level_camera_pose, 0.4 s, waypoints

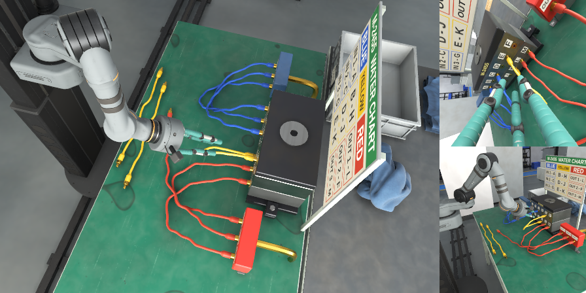R 29 884 484, 81 58 14, -14 41 -90, 33. Base. Camera 1081, 5 88 48, 100 -6 0
R507721371581558514486541410033 B500500500

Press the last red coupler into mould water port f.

R495725382569558544522541411033
